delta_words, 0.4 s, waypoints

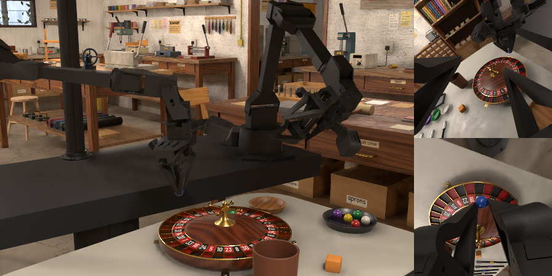R -52 308 931, 9 99 5, 27 -8 96, 16. L 150 194 971, -82 18 -55, -28 69 66, 66. Camera 1198, 0 22 98, 100 0 0

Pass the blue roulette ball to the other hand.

R left 4 down 22 tipnear 3 tipleft 5 close 10
